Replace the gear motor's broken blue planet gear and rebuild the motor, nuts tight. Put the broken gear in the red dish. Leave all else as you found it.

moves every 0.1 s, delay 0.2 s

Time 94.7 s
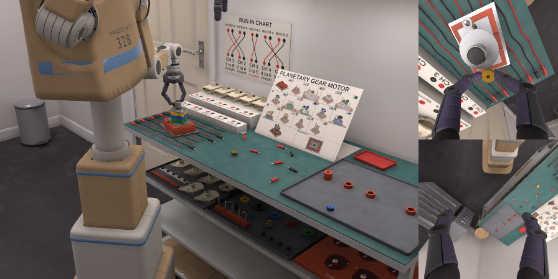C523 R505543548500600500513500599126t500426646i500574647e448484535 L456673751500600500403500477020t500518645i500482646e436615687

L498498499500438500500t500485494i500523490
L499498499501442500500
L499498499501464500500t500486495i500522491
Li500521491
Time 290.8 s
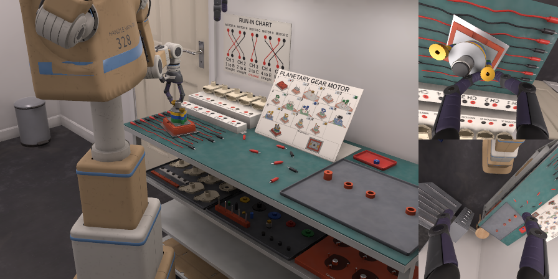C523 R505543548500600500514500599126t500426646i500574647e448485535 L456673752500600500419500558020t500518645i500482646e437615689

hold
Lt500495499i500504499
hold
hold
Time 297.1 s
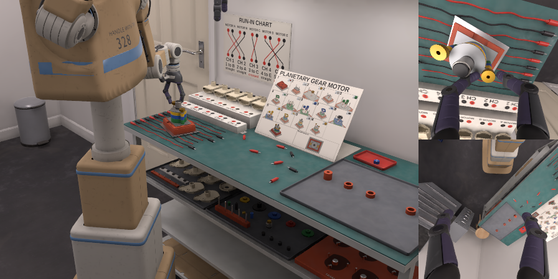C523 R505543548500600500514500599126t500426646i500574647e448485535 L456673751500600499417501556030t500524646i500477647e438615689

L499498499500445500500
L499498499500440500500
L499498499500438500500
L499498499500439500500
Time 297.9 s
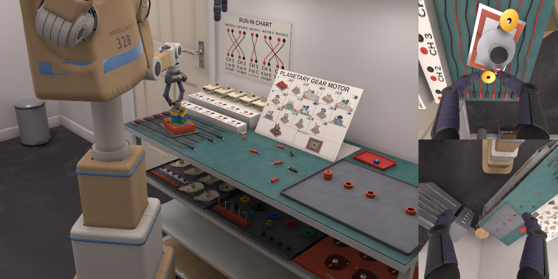C523 R505543548500600500514500599126t500426646i500574647e448485535 L456673751500600499438499421030t500524646i500477647e436616687

L499498499500486500500
hold
hold
hold
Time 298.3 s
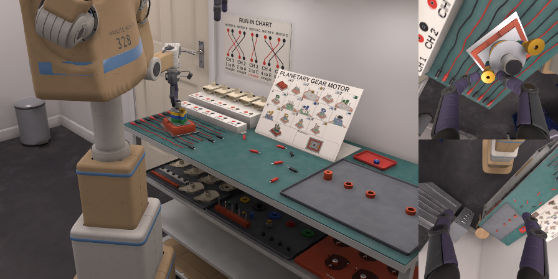C523 R505543548500600500514500599126t500426646i500574647e448485535 L456673751500600500488500401030t500524646i500477647e435615688

hold
hold
hold
hold
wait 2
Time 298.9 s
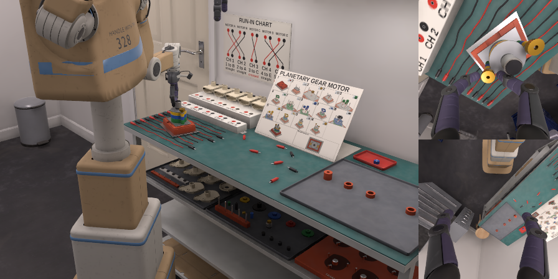C523 R505543548500600500514500599126t500426646i500574647e448485535 L456673751500600500487500401030t500524646i500477647e435615688

L498499500t500499500i500501500
L498499500500501500500t500492498i500511497
Lt500495500i500505500
L498498499500504500500t500492498i500510497
L498498499500516500500t500484493i500523490
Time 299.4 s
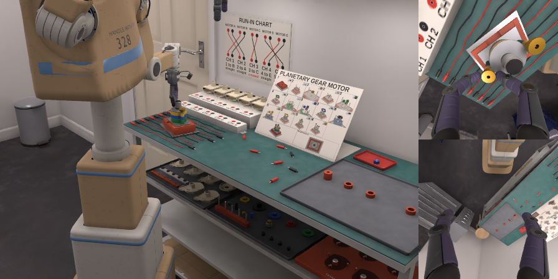C523 R505543548500600500514500599126t500426646i500574647e448485535 L456673752500600500487500401023t500520646i500481646e435615688

L499499499500530500500t500477489i500532483
L499498499500544500500t500481492i500528487
L499498499500555500500
L499498499500560500500i500526488
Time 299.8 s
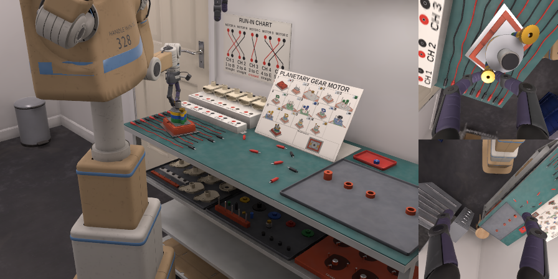C523 R505543548500600500514500599126t500426646i500574647e448485535 L456673751500600500458500409019t500518645i500482645e435616687

L499498499500561500500t500482493i500526489
L498498499500562500500t500483493i500525489
L498498499500562500500
L499498499500562500500t500484494i500524490
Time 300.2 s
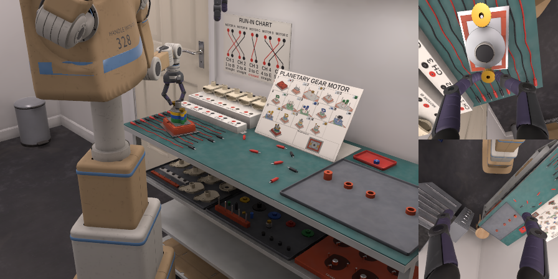C523 R505543548500600500514500599126t500426646i500574647e448485535 L456673752500600500404500474020t500518645i500482646e436616687

L499498499499557500500t500485494
L498498499499537500500i500523491
Lt500486494i500522491
Li500521491
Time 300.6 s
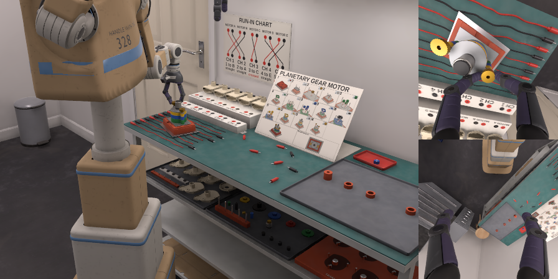C523 R505543548500600500514500599126t500426646i500574647e448484535 L456673752500600500416500554020t500518645i500482646e437615688

Lt500487495i500521492
Lt500490496i500516494
Lt500497499i500506499
L499498499500497500500t500501500i500499500
L499499499500485500500t500503500i500497500
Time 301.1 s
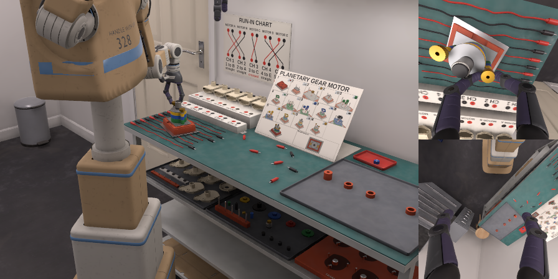C523 R505543548500600500514500599126t500426646i500574647e448484535 L456673752500600499419500558020t500518645i500481646e437615689

L499499499501469500500t500503500
L499498499501454500500
L499498500500444500500
L499498499500439500500t500501500i500499500
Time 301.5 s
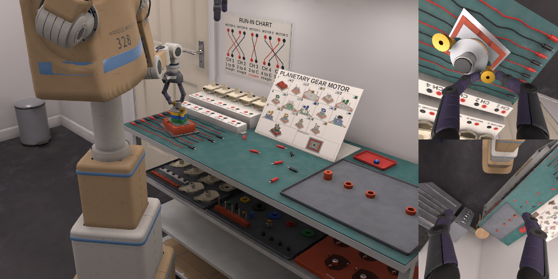C523 R504543548500600500514500599126t500426646i500574647e448484535 L456673751500600500405500532027t500522646i500478646e437615688

L499498499500438500500t500501500
L499498499501439500500t500501500i500499500
L498498499501439500500t500501500
L498498499501438499500i500499500
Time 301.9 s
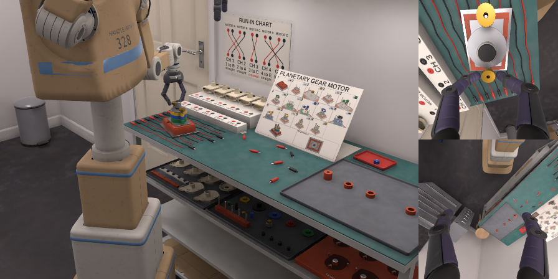C523 R505543548500600500514500599126t500426646i500574647e448485535 L456673752500600499415499448029t500523646i500478646e436615687

L499498499500442499500
L500498499500464500500
L499499499500486500500
hold
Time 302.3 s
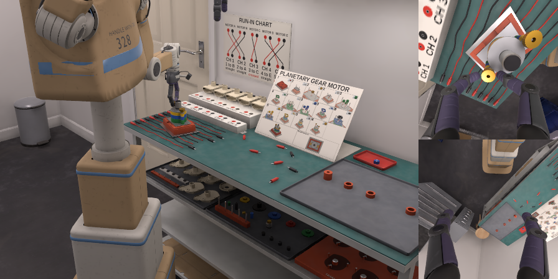C523 R505543548500600500514500599126t500426646i500574647e448485535 L455673752500600500482500402030t500524646i500477646e435616687

L499498499
hold
hold
hold
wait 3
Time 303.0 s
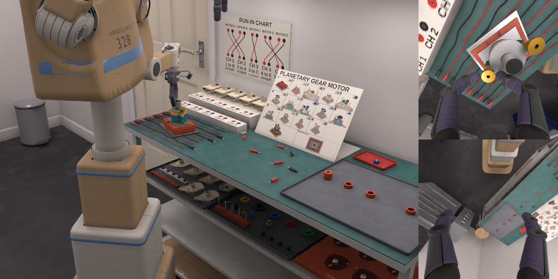C523 R505543548500600500514500599126t500426646i500574647e448485535 L455673752500600500487500401030t500524646i500477646e435615688

hold
L499498499500501500500t500496500i500504500
hold
L499498499500501500500t500496500i500504500
L499498499501504500500t500497499i500505499
L499498499501515500500t500488495i500518493
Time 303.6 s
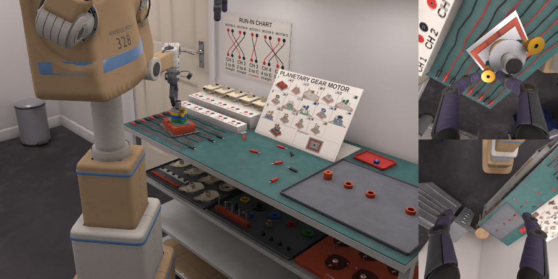C523 R505543548500600500514500599126t500426646i500574647e448485535 L456673751500600500486500401025t500521646i500479646e435615688

L499499499500529500500t500479490i500530485
L499499499500544500500t500479490i500531484
L499498499500555500500t500479491i500530485
L499498499500560501500
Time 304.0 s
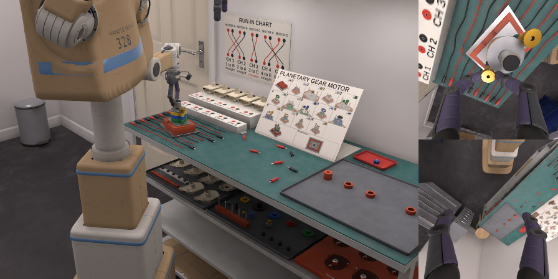C523 R505543548500600500514500599126t500426646i500574647e448485535 L456673751500600500465500406020t500519645i500482646e435616687

L499498499500562501500
L499498500500562500500
L499498500499562500500i500529486
L499497499499561500500t500480492
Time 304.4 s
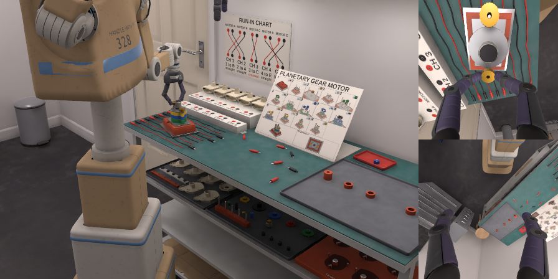C523 R505543548500600500514500599126t500426646i500574647e448485535 L456673751499600500412500453019t500518645i500482645e435616687

L499498499500557500500t500481492
L499498499500536500500i500528487
L499497499500514500500t500482492i500527488
Li500526488
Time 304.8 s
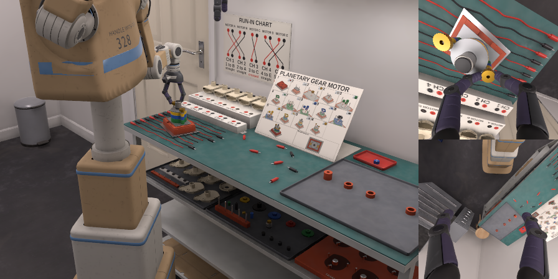C523 R505543548500600500514500599126t500426646i500574647e448485535 L456673752500600500412500548019t500518645i500482645e437615688

Lt500482493
Lt500483493i500525489
L499498499
Lt500491497i500513496
Lt500499500i500501500
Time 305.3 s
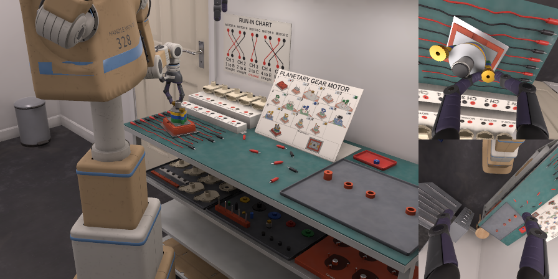C523 R505543548500600500514500599126t500426646i500574647e448485535 L456673752500600500419500558019t500518645i500482646e437615688

Lt500502500i500498500
Lt500503500i500497500
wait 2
L499498499500492500500
L499498499500478500500t500501500i500499500
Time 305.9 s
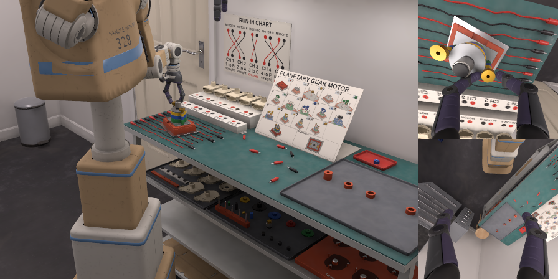C523 R505543548500600500514500599126t500426646i500574647e448485535 L456673752500600500419500558026t500522646i500479646e437615689

L499498499500461500500
L499498499501449500500t500502500i500498500
L498499499501441500500
L499499499500440499500
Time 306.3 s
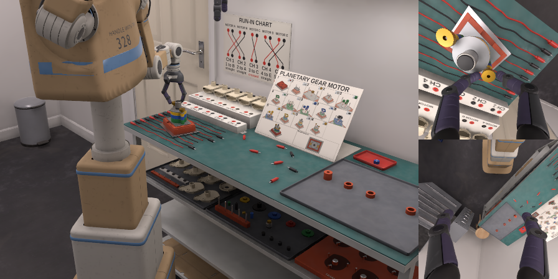C523 R505543548500600500514500599126t500426646i500574647e448485535 L456673752500600500402500521028t500523646i500478646e437615688

L499498499500439499500
L499498499500439500500
L498499499500438500500
L499499499501438500500
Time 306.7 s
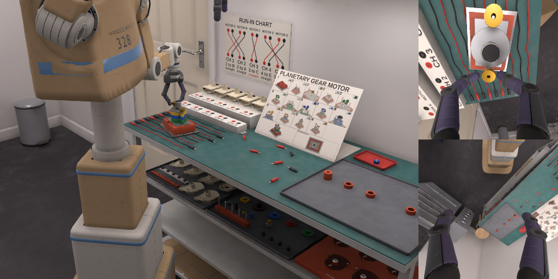C523 R505543548500600500514500599126t500426646i500574647e448485535 L456673752500600500421500439031t500524646i500476646e436616687

L499498499501451500500
L499498499500476500500
hold
hold
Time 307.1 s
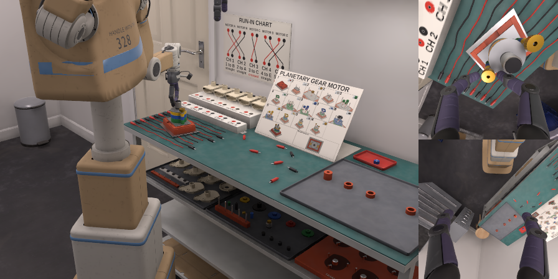C523 R505543548500600500514500599126t500426646i500574647e448485535 L456673751500600500485500401031t500524646i500476646e435615688

hold
hold
hold
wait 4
L498498499501501499500t500496500i500504500
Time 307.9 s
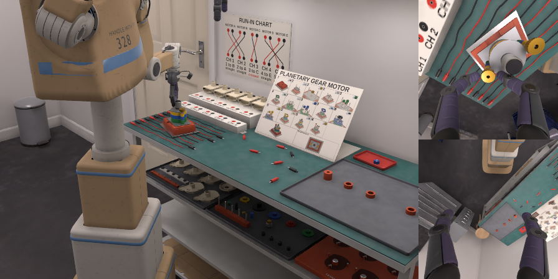C523 R505543548500600500514500599126t500426646i500574647e448485535 L456673751500600500487500401031t500524646i500476646e435615688

hold
L498498499500501500500t500496500i500504500
L499499499500503500500i500504499
L499499499500515500500t500489496i500516494
L499499499500529500500t500480491i500528487
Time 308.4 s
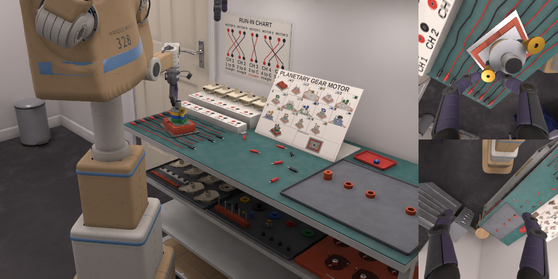C523 R505543548500600500514500599126t500426646i500574647e448485535 L455673751500600500486501401025t500521646i500479646e435616687

L499498499500544500500t500477489i500533483
L499498499500556500500t500479490i500531484
L499498499500561500500t500479491i500531485
L499498499500561500500t500480491i500530486
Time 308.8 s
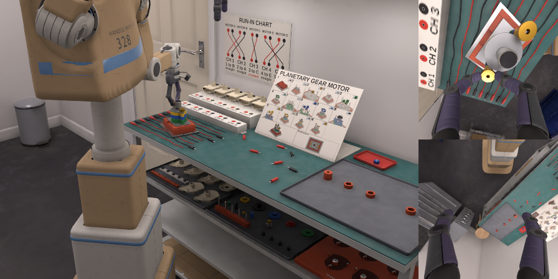C523 R505543548500600500514500599126t500426646i500574647e448485535 L455673752500600500458500409020t500518645i500482645e435616687

L499498499500561501500i500529486
L499498499500561501500t500481492
L499498499500562500500i500528487
L499498499500557500500
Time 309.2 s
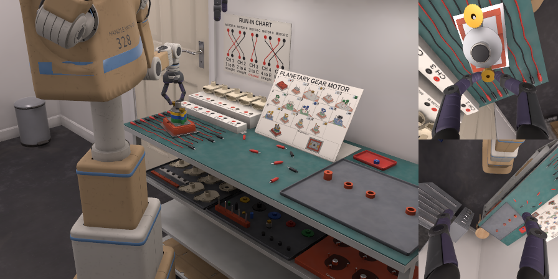C523 R505543548500600500514500599126t500426646i500574647e448485535 L456673752500600500401500485019t500518645i500482645e436616687

L499498499500536500500
L499497499500514500500t500482492
Li500527488
hold
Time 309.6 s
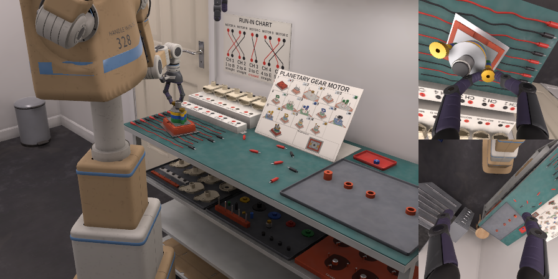C523 R505543548500600500514500599126t500426646i500574647e448484535 L456673752500600500418500557019t500518645i500482645e437615688

Lt500484494i500523490
Lt500490497i500515495
Lt500493498i500511497
L498497499
hold
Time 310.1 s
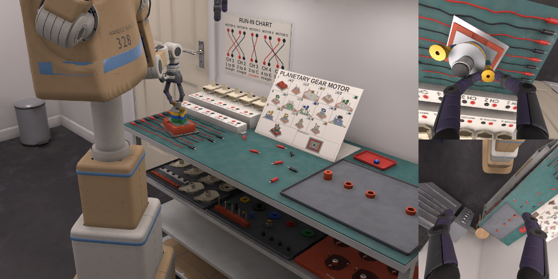C523 R505543548500600500514500599126t500426646i500574647e448484535 L456673752500600500419500558021t500519646i500482646e437615688

Li500511496
Lt500494498i500510497
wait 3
Lt500493497i500511496
Li500512496
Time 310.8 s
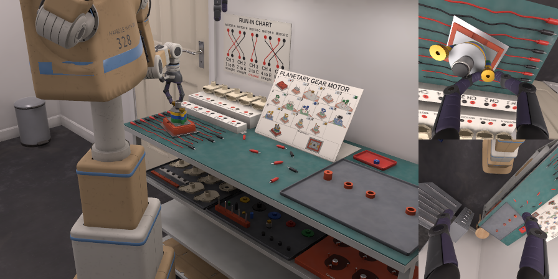C523 R505543548500600500514500599126t500426646i500574647e448484535 L456673752500600500419500558021t500519646i500481646e437615688

Lt500492497i500513495
Lt500490496i500515494
Lt500488496i500518493
L499497499t500492497i500512496
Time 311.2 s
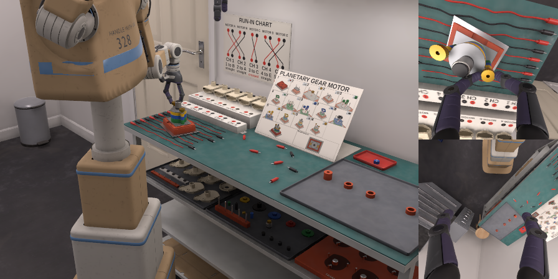C523 R505543548500600500514500599126t500426646i500574647e448484535 L456673752500600500419500558021t500519645i500481646e437615688

Lt500499500i500502500
L499497499500494500500t500502500i500498500
L499497499500480500500t500503500i500497500
L499498499500465500500
L498498499500452499500t500502500
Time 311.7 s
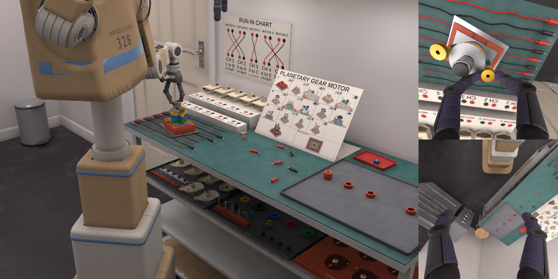C523 R505543548500600500514500599126t500426646i500574647e448484535 L456672752500600500417500555023t500520646i500480647e437615688

L498499499500442499500i500499500
L499499499500439500500t500501500i500499500
L499499499500439500500t500501500i500499500
L499498499501438500500i500499500
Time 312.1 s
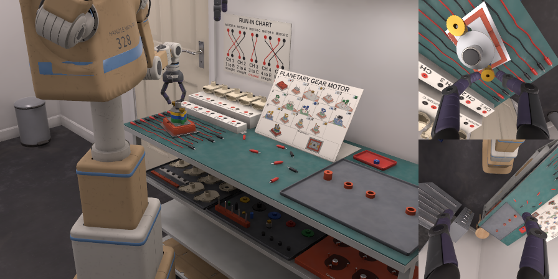C523 R505543548500600500514500599126t500426646i500574647e448485535 L455672752501600500400501493028t500523646i500478646e437615687

L498499498501439499500
L498499498500440499500
L499498499500448499500
L499498500500471500500
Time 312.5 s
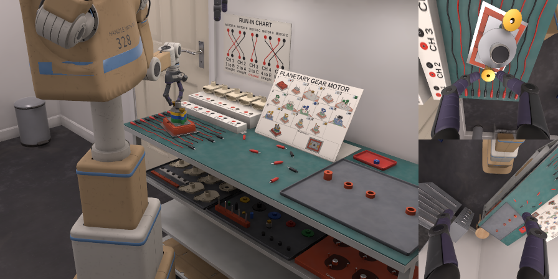C523 R505543548500600500514500599126t500426646i500574647e448485535 L455672751500600501442501418030t500524646i500477647e435616686

hold
hold
hold
hold
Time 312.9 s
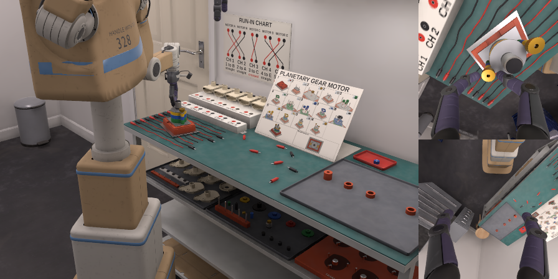C523 R505543548500600500514500599126t500426646i500574647e448485535 L455672752500600500487500401030t500524646i500477647e435616687

hold
L499499499
hold
L499499499
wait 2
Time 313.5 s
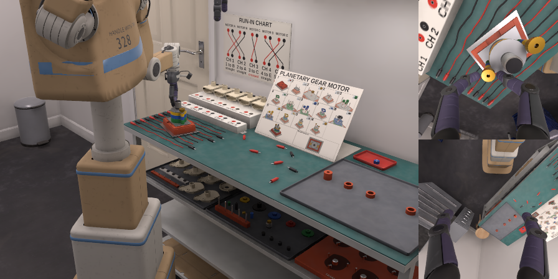C523 R505543548500600500514500599126t500426646i500574647e448485535 L455673751500600500487500401030t500524646i500477647e435616687

Lt500497500i500503500
L499499499500501500500t500496500i500505500
Lt500496500
L499498499500504500500t500494498i500510497
L499498499500515500500t500485494i500522490
L499499499500528500500t500481492i500528487
L500498499500543500500t500484493i500525488
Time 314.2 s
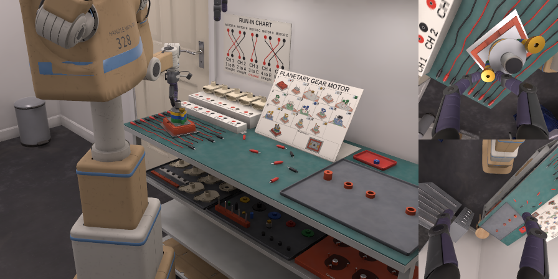C523 R505543548500600500514500599126t500426646i500574647e448485535 L455673751500600500484500401023t500520646i500481647e435616687

L500498499500554500500t500483493i500525489
L500498499500560500500i500526488
L500498499500561500500t500482493i500527488
L500498499500562500500
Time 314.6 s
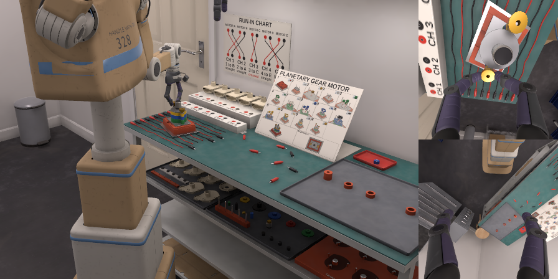C523 R505543548500600500514500599126t500426646i500574647e448485535 L455673752500600500432500426020t500518645i500482646e435616687

L499498499500561500500t500483493i500525489
L499498498500562500500
L499498498500557500500t500484494i500523490
L499498499500536500500
